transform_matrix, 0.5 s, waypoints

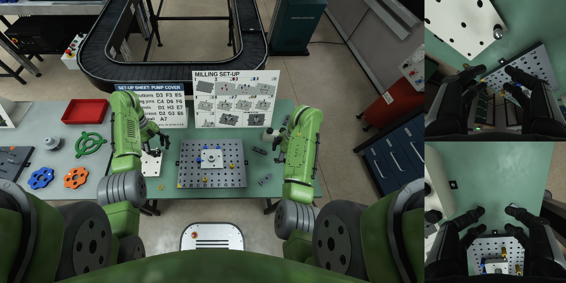R 437 -297 121, 0 0 -100, -100 4 0, 34, tips 18 -25 147, 18 25 147, -18 25 146, -18 -26 146. L 459 231 128, -22 -27 -94, 76 -65 1, 31, tips 18 24 146, 18 -24 147, -18 -24 147, -18 23 146. Base. Head 0 60. Camera 100 0 817, 50 0 -87, 0 -100 0
right matrix: -0.037 -0.999 0.001 0.437 -0.999 0.037 0.001 -0.297 -0.001 -0.001 -1.000 0.121; gripper: 0.034; thumb: 0.018 -0.025 0.147; index: 0.018 0.025 0.147; middle: -0.018 0.025 0.146; ring: -0.018 -0.026 0.146
left matrix: 0.609 0.761 -0.223 0.459 0.712 -0.649 -0.269 0.231 -0.350 0.005 -0.937 0.128; gripper: 0.031; thumb: 0.018 0.024 0.146; index: 0.018 -0.024 0.147; middle: -0.018 -0.024 0.147; ring: -0.018 0.023 0.146
base: 0.000 0.000 0.000
head: -0.001 1.046

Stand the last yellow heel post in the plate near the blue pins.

right matrix: -0.037 -0.999 0.000 0.436 -0.999 0.037 0.000 -0.296 0.000 0.000 -1.000 0.121; thumb: 0.018 -0.026 0.147; index: 0.018 0.025 0.146; middle: -0.018 0.026 0.146
left matrix: 0.098 0.994 -0.038 0.489 0.934 -0.105 -0.341 0.390 -0.343 -0.002 -0.939 0.112; middle: -0.018 -0.023 0.147
head: -0.001 1.045
